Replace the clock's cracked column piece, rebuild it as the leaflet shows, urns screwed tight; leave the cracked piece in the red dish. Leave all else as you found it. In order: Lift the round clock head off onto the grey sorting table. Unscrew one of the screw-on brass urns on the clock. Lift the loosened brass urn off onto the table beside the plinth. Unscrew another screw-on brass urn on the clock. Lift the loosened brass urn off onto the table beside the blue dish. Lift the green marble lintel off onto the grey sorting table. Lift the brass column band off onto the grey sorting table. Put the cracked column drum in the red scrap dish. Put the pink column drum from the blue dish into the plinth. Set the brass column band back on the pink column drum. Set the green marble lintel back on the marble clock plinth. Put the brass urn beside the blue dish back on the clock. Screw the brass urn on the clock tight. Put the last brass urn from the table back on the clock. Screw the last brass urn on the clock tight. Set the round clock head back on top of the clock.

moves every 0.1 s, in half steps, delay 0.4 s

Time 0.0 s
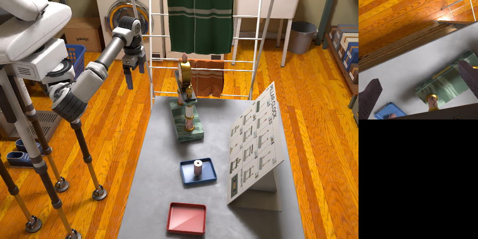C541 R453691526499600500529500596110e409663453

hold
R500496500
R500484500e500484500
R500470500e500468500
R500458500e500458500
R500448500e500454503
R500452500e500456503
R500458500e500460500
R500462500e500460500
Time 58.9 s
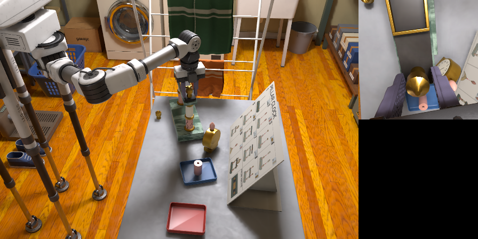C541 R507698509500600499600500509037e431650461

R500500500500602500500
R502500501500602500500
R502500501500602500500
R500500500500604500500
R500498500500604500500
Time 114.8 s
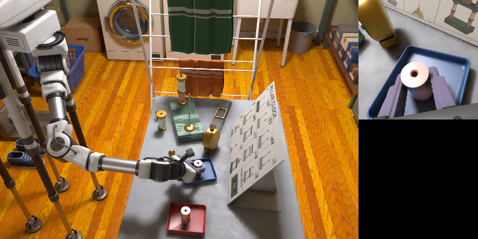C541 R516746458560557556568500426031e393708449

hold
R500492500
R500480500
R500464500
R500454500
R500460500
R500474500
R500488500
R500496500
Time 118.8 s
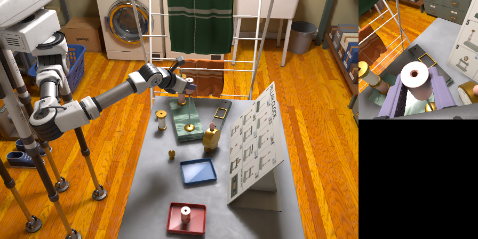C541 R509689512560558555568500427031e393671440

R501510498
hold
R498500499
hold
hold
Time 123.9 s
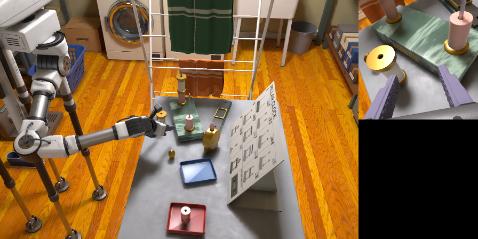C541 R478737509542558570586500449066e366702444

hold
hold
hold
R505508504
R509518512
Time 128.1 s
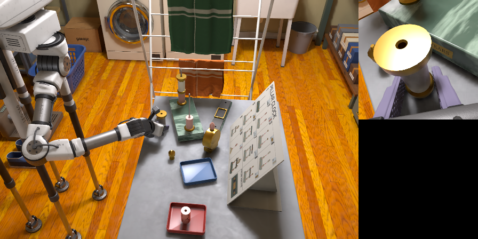C541 R477749524541557571587500450039e370709447

R500484497
hold
hold
hold
R500484500500502500500
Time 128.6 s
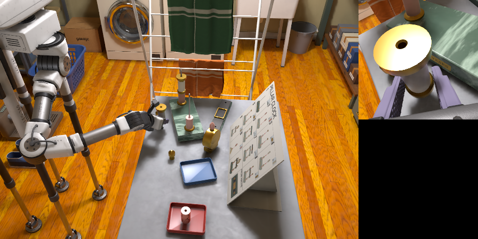C541 R477741524541557571587500450039e371704445

R503466500500504500500
R508442496501512498500
R516420492501518498500
R527406488501522498500e512450484
R538402484500522500500e524450485
R546404480501524498500e530444487
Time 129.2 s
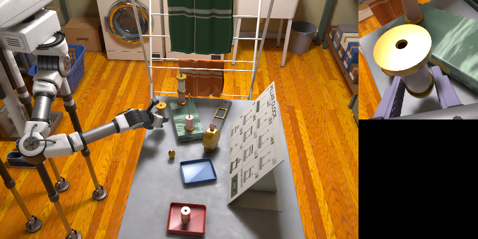C541 R478736524542558570585500448039e371701443

R551406479501522498500e533440487
R555408477501518498500e543442493
R558412476501512498500e544448496
R559416475e547458501
R559422475e554468506
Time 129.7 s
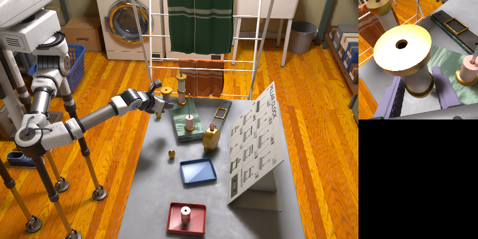C541 R487712520556557560573500432039e377686439

R554440478
R546462482
R530488487
R513508493
R502518497500502500500
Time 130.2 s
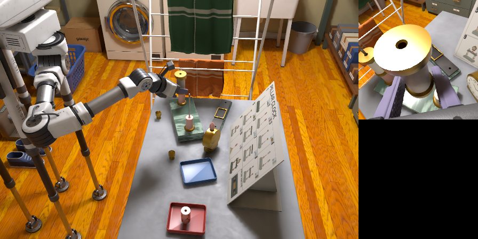C541 R503690513560557556568500427039e390675439

R500518500
R500510500
hold
hold
hold
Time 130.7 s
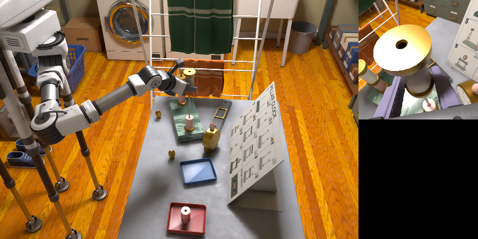C541 R508691511560557555568500426039e393676440

R497506500
R496512502
R497516500
R497516500
R500514500
R500512500
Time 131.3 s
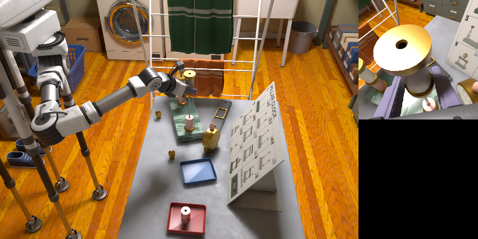C541 R508693511560557555568500426039e392677440

hold
R498500499
hold
hold
R498506499
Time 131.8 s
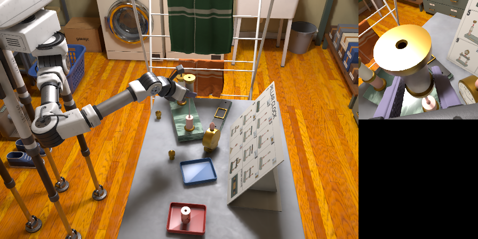C541 R508697512560557555568500426039e392679440

R498514499
R498528499
R498542499
R500550497
R500554497
R500556497
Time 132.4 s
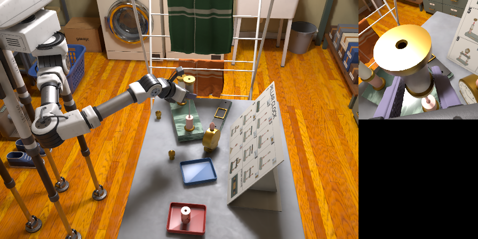C541 R508699512560557556568500426039e392681440

R500554497
R500550497
R500546497
R500536497
R500528497
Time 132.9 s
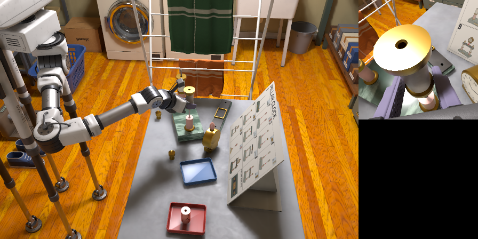C541 R508714512560557556568500426039e390689441

R500520497
R500514497
R500506497
hold
hold
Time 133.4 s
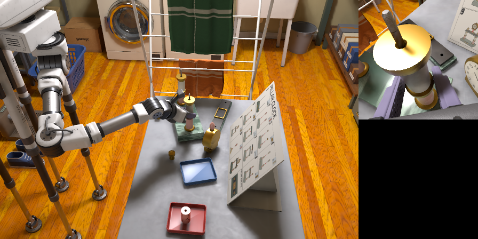C541 R508724512560557556568500426039e389694443

R500504497
R500504497499500502527
hold
R500502497
hold
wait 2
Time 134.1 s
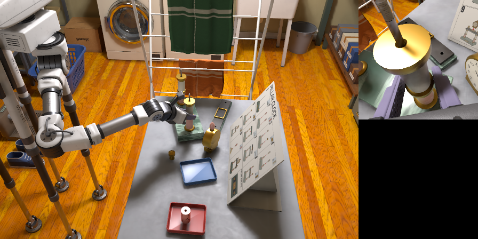C541 R508725512561557556568500426039e389694443

hold
hold
R490494493
R479484481
R466474469
R459468461499500502500
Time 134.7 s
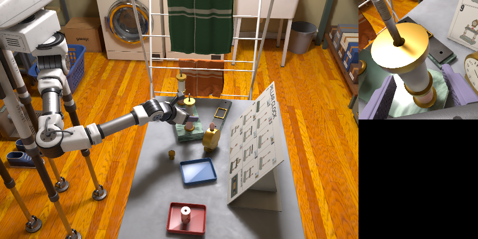C541 R508725511560557556568500426066e389694443

R467464470495498504500
R484460485492494507500
R507444508486490515500
R527428523481486521510
R545426540477484523500
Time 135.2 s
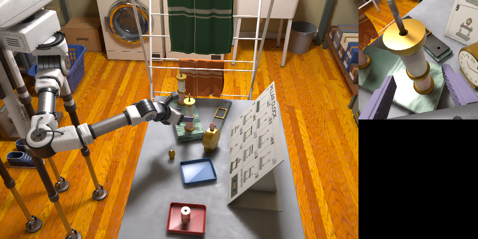C541 R500719504560558555568500426066e380690440

R558436549476482522500
R568458559473482522500
R574480564471484521500
R577508564473484519500
R577534561471484518500
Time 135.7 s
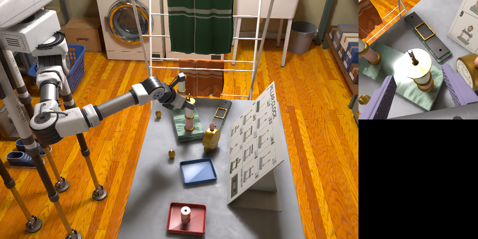C541 R506703509543575550576500435070e403667443

R572558555471484518500
R564572549469484517500
R556584542469484514500
R551590536469484514500
R545594530469484514500
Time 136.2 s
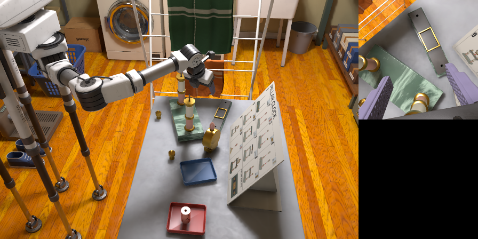C541 R526703525520592534585500448076e437655466

R537590524472484511500
R525570517477488507500
R515546507485494503500
R507524500
R501510498497498500500
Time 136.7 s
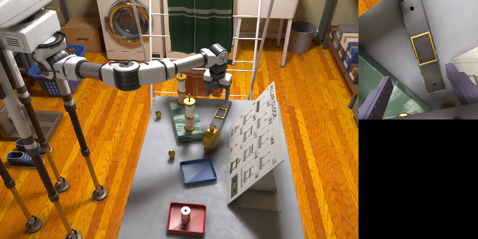C541 R540725536503600509592501461076e457662496

R501504498
hold
hold
R500514500
R501528498
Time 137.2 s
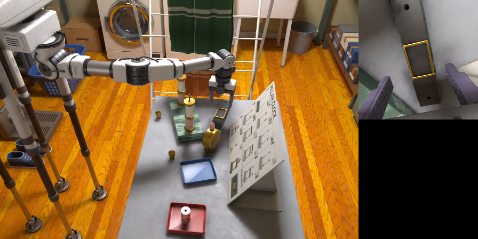C541 R543733537500600500594500466076e460665503

R503546500500502500500
R504558501
R502564501
R501560498
R500548500
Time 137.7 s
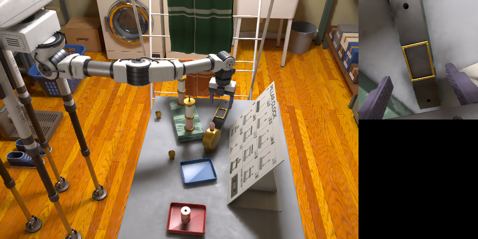C541 R544737537500600500594500466076e460668504

R502534501501500498500
R500518500
hold
hold
R500500500500500500460
